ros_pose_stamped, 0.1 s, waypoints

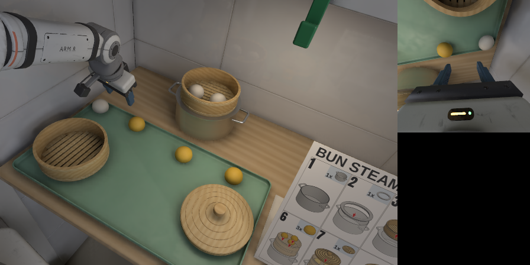R 555 170 915, 34 18 -92, -14 98 14, 62. Camera 145 -322 1432, 62 33 -72, 58 -80 13
pose: {position: {x: 0.5546, y: 0.1702, z: 0.9154}, orientation: {x: -0.057, y: 0.979, z: 0.083, w: 0.179}}
gripper: {position: 0.0624}

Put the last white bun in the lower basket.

pose: {position: {x: 0.5452, y: 0.2002, z: 0.9011}, orientation: {x: -0.042, y: 0.980, z: 0.082, w: 0.179}}
